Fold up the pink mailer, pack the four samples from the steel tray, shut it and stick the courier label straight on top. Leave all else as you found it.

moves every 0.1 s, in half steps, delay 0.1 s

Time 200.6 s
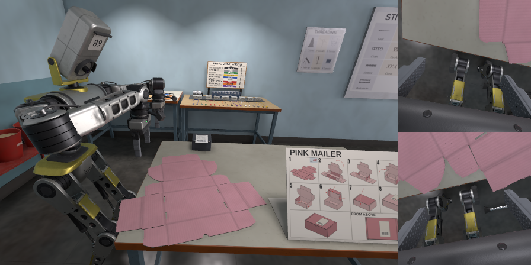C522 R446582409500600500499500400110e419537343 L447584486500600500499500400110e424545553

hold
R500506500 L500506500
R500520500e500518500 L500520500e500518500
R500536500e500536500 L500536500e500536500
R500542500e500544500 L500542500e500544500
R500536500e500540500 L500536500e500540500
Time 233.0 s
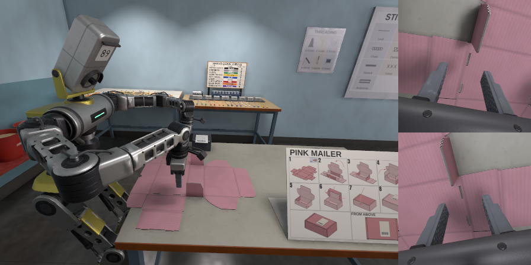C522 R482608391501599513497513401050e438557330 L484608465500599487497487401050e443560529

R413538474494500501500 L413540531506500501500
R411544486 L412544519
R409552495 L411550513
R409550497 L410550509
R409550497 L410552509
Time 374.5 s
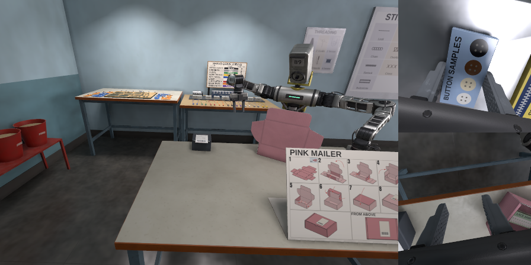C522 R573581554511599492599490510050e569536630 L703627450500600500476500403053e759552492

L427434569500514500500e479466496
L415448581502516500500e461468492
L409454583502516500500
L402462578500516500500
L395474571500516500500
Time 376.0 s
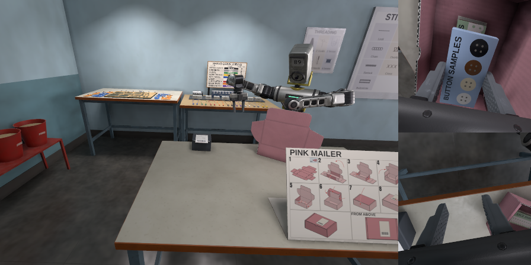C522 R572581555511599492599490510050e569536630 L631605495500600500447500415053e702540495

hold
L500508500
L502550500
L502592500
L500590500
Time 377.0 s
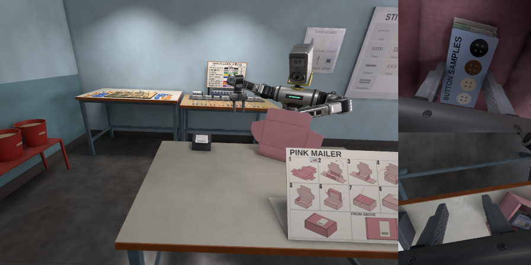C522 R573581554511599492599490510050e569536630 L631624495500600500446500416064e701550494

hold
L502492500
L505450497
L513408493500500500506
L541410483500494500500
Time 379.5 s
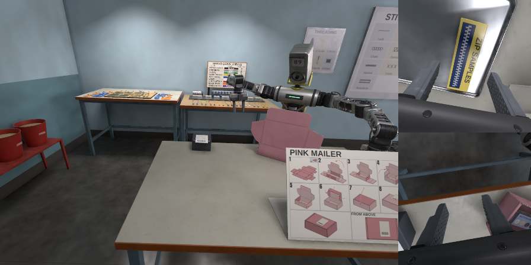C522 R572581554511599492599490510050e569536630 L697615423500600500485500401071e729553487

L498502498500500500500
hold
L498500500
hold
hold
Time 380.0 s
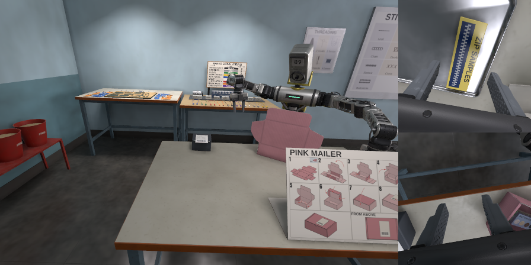C522 R573581554511599492599490510050e569536630 L696615423500600500485500401071e728553487

L498540502500502500490
L497574505
L497576503
L498552500
L500528500
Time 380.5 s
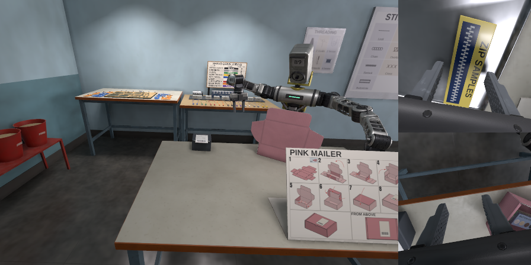C522 R573581554511599492599490510050e569536630 L696628424500600501484501401061e726559487

L500510498500500500470
hold
L500500498
hold
L500494500
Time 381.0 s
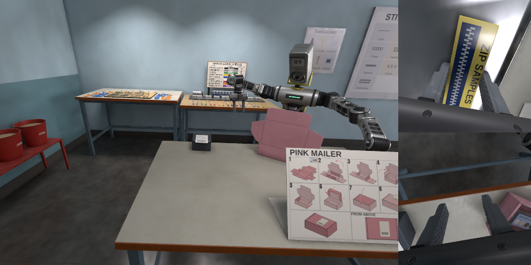C522 R573581555511599492599490510050e569536630 L696630423500600501484501401043e724562488

L499458513
L498422529
L497422554
L493446573
L492458586
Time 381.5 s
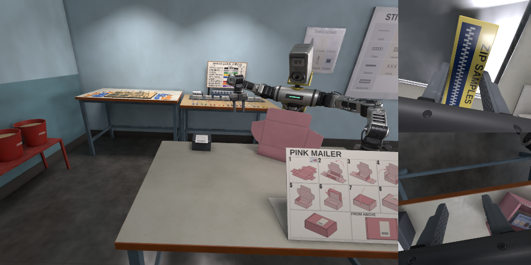C522 R573581555511599492599490510050e569536630 L695617432500600500484500401043e737552487

L491458602
L485460612500502502500e561468518
L475464612500504502500
L457474605502512500500
L434484596504526499500
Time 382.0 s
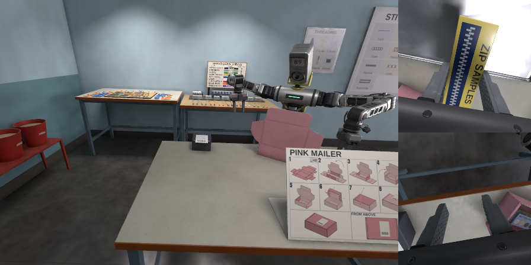C522 R573581555511599492599490510050e569536630 L690606459499600499481499402043e754543492

L414494584502532500500
L401498572502526500500e422482488
L392500562500520500500
L389498554500516500500
L386500553500514502500
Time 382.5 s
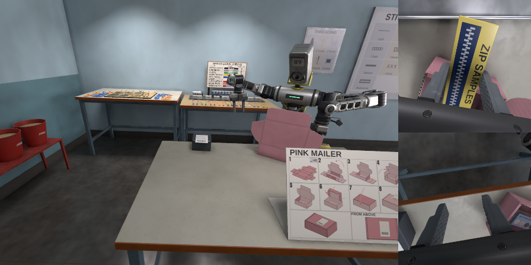C522 R573581555511599492599490510050e569536630 L665605480500600500459500409043e738539489

L386500551500514502500
L386500551500514500500
L386500551500514500500
L409500542500512502500
L454498522
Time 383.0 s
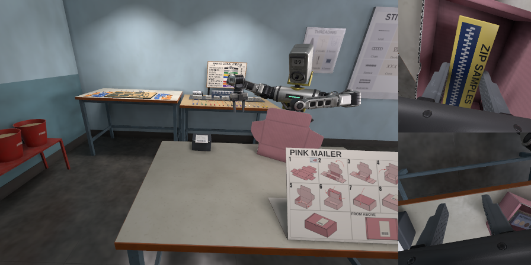C522 R572581555511599492599490510050e569536630 L634605493501600501448501415043e708540493

hold
hold
L502500498
hold
L502506500
L500540500e496508501
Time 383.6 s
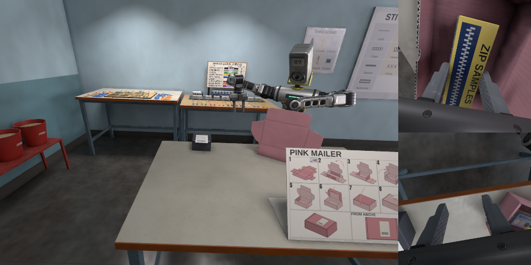C522 R573581554511599492599490510050e569536630 L631605495500600501446500416043e703541495

L500576500e489530498
L500576500
L500556500
L500528500
L500510500498500500512
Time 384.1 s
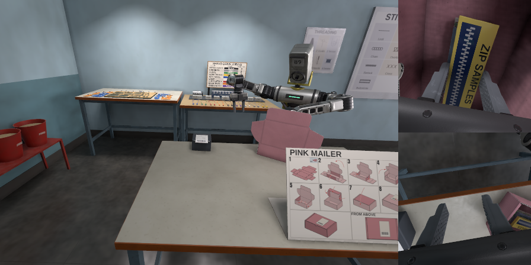C522 R573581554511599492599490510050e569536630 L631620495500600501446501416043e701548494

hold
hold
hold
L500494500
L503464503
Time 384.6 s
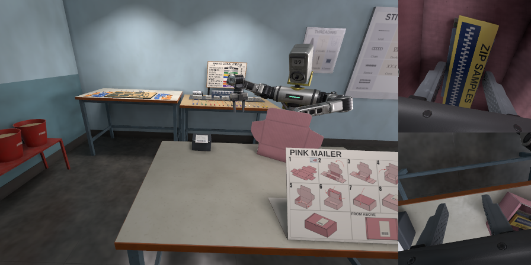C522 R573581554511599492599490510050e569536630 L631621495500600500446500416055e701548494

L510428508500500500477
L527426521
L544446536
L560468551
L570484559
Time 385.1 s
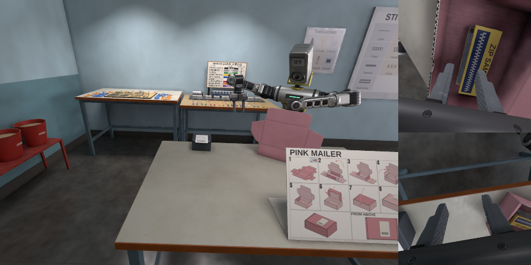C522 R573581554511599492599490510050e569536630 L638606501499600500446499416032e708540493

L551496540
L519500514
hold
hold
L500522500e498506498
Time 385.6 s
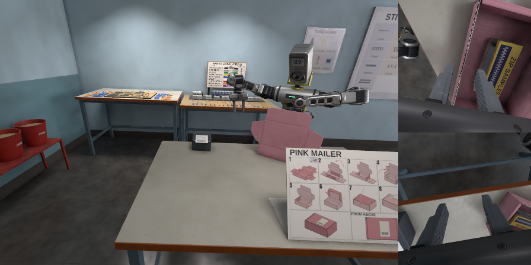C522 R572581554511599492599490510050e569536630 L646605508500600500446500416032e716537492

L500546502e493516497
L500556502e489520498
L500554500e489522498
L500552500e495530495
L500550500e491526498
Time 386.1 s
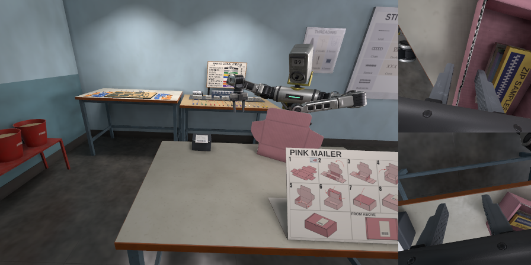C522 R573581555511599492599490510050e569536630 L647617508500600500446500416032e714541491

L500530500
hold
hold
L500500500500500500468
hold
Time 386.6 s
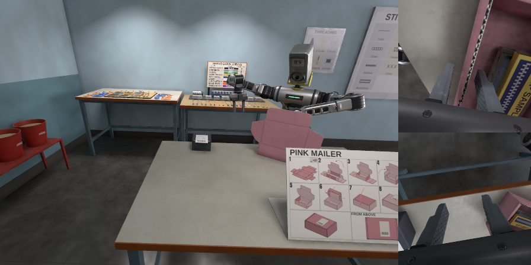C522 R573581554511599492599490510050e569536630 L647622508500600500446500416031e713544491

hold
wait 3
L500494500
L503462495502502500500
L508426488500506500500
L519410473498512502500
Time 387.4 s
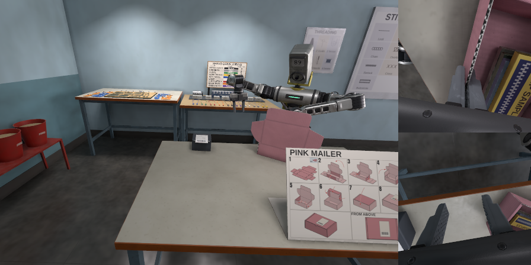C522 R572581554511599492599490510050e569536630 L647619508500600501446501416003e714543491

L529412463498520502500
L538416449500526500500
L539424445498526500500
L525454464498516500500
L508484488
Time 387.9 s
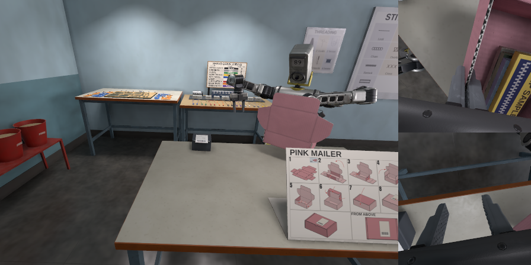C522 R573581554511599492599490510050e569536630 L655597497500600501431501428003e727535491

hold
L498500500498500502500
hold
hold
hold
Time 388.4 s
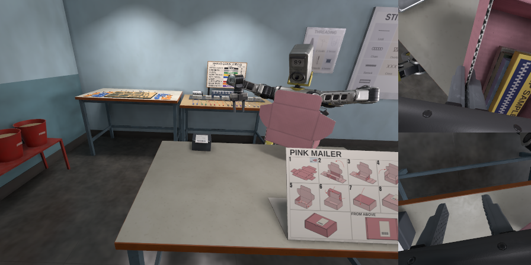C522 R573581554511599492599490510050e569536630 L656595495500600500429500430003e728534491

B500500495
B500500487
B500500477
L498498500 B500500468
R498500502 B500500459
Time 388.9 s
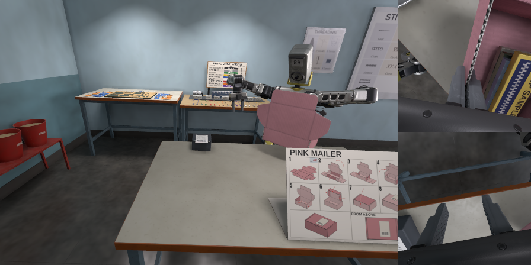C522 R571581559511599492599490507050e570536635 L652595497500600501427500432003e724534489

B500500451
B500500444
R500500502 L498498500 B500500438
B500500432
L498498502498502502500 B500500427
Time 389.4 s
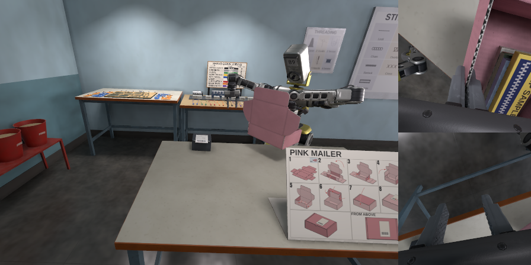C522 R565581584509599490599490488050e579536658 L632595507500600501415500448003e701534486

B500500423
B500500421
B500500420
B500500419
B500500420
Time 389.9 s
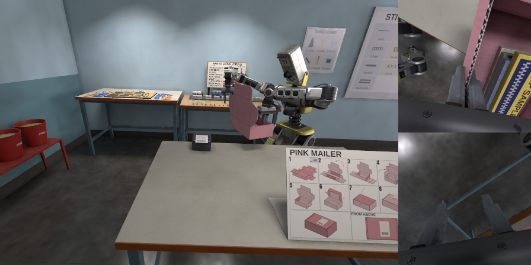C522 R564581622506599487591490460050e600536689 L607595529500600500403500475003e667534489

B500500422
B500500425
B500500428
B500500434
B500500440
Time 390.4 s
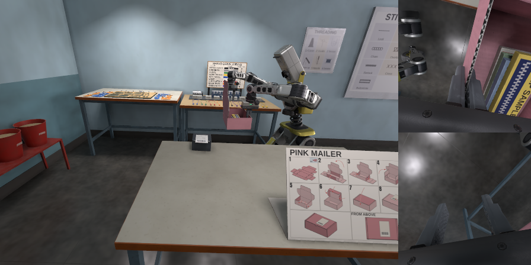C522 R575581658502599486575490435050e628536713 L589595557500600500400500504003e635534501

L500498498 B500500447
B500500454
B500500463
R500500498 B500500472
B500500481
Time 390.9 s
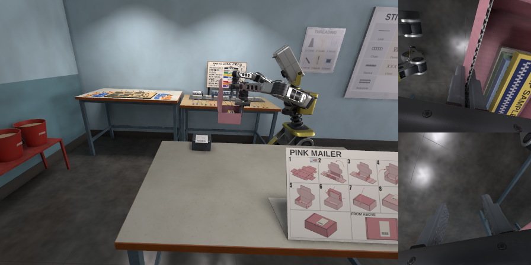C522 R588581680499599486562490422050e650536723 L582595578500600500403500523003e616534514

L500498498 B500500490
R500500498 L502498498502498502500 B501500498
B505500501
B510500500
L496500501500500500500 B515500499
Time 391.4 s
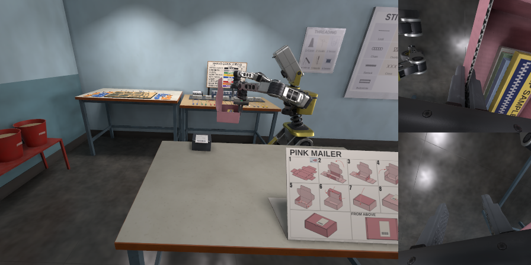C522 R590581683499599486559490420050e654536724 L581595581500600501403499526003e613534517

B520500500
B524500500
R498500500 B529500500
B533500500
B538500500
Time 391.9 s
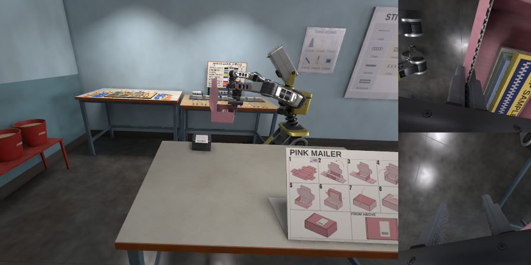C522 R578581684499599486559490420050e642536725 L569595582500600500403500526003e601535518

B542500500
B546500500
B549500500
L500498500 B553500500
B557500500
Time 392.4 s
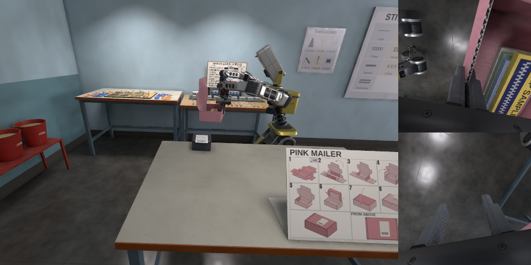C522 R555581686499599486559490420050e619536727 L546595584500600500403500526003e578535519

B560500500
B562500500
B565500500
B567500500
B569500500
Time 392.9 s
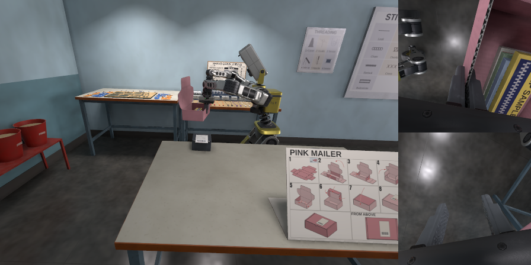C522 R522581688499599486559490420050e586536729 L513595586500600500403500526003e545534522

B571500500
B573500500
B574500500
B574500500
B575500500
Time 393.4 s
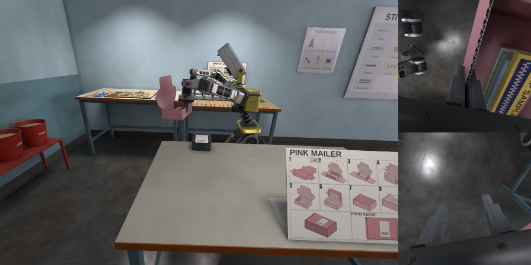C522 R483581691499599486559490420050e547536732 L474595589500600500403500526003e506534525

B575500500
B575500500
B574500501
B573500501
B572500500
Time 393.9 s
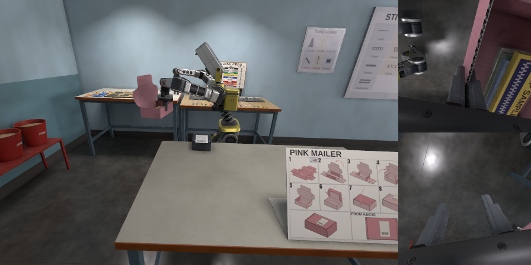C522 R442581694499599486559490420050e506536735 L433595592500600500403500526003e465535528

B571500500
B569500500
B567500500
B564500500
B562500500
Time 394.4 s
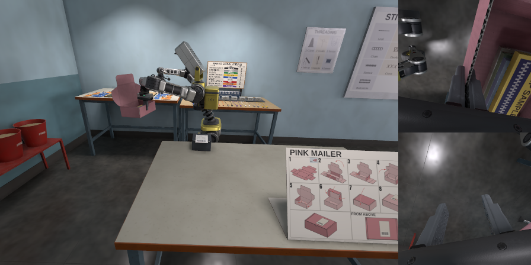C522 R404581697499599486559490420050e468536738 L395595595500600500403500526003e427535530

B559500500
B556500500
B552500500
B549500500
B545500500
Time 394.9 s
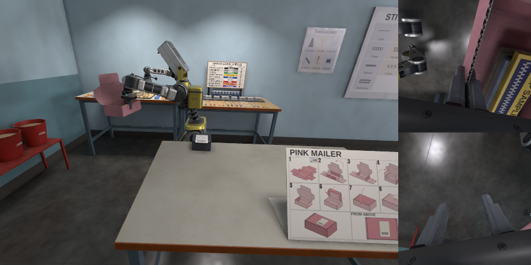C522 R372581699499599486559490420050e436536740 L363595597500600500403500526003e395535533

B541500500
B537500500
B532500500
B528500500
B523500500
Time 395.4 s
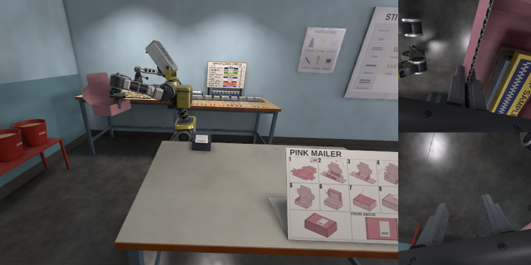C522 R350581701499599486559490420050e414536742 L341595599500600500403500526003e374535534

B518500500
B514500500
B509500500
hold
hold
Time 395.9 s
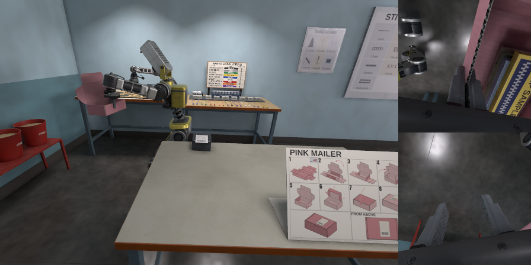C522 R341581701499599486559490420050e405536742 L332595599500600500403500526003e365535535

hold
hold
hold
B501500501
B504500505
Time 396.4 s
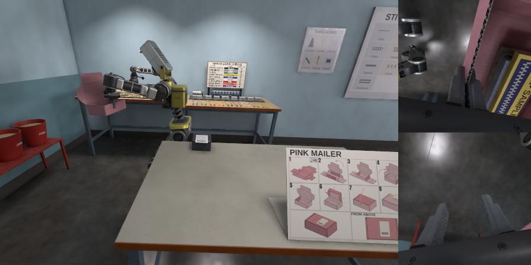C522 R341581701499599486559490420050e405536742 L332595599500600500403500526003e365535535

B509500511
B514500518
B520500524
R500500498 B525501530
L500500498 B530501536
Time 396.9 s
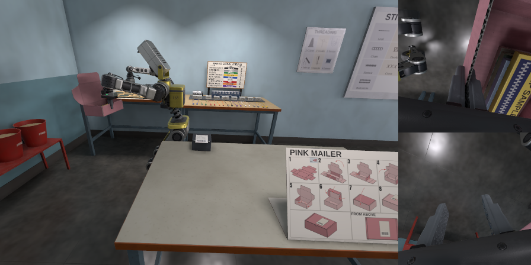C522 R332581696499599486563490423050e393536741 L328595594500600500402500521003e363534531

B534501543
B539502548
R498500498 B543502553
B547503558
B550503563
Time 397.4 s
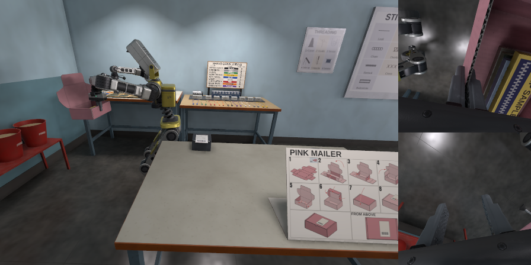C522 R301581676502599486575490434050e355536730 L315595574500600500400500504003e360535518

B554503567
L500498498 B557504571
B560504575
B562505578
B564505580
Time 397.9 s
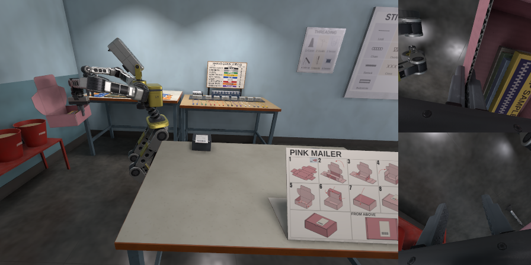C522 R262581635505599487589490456050e300536701 L301595541500600500402500478003e360535498

B566505581
B567505583
B568505584
B568505585
B568505585
